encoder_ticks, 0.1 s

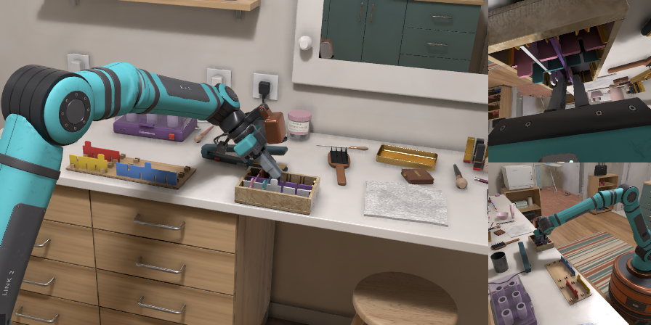R joints -1 26 84 -48 66 95, 939 -131 69, 18 -67 -72, 97 26 0, 14. Camera -255 -737 690, 79 46 -41, 52 -85 3
2033,2346,2998,1507,2803,3125,14

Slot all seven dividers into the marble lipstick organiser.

2032,2324,2998,1514,2779,3067,14
